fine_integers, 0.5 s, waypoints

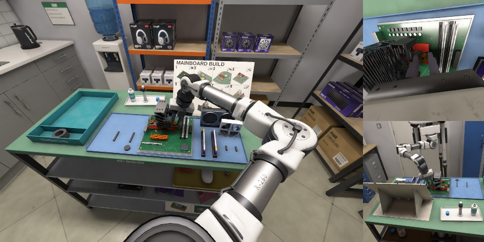R 759 -87 60, 9 28 -96, -11 -95 -29, 23. Base. Head -11 43. Camera 251 -16 540, 72 -14 -68, -20 -98 0
75929,-8745,5969,-28469,1699,-1019,2253,0,0,0,-1968,7474

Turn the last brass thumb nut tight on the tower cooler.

75933,-8658,5862,-22723,17421,1489,1765,-4,-1,-1,-1958,7472
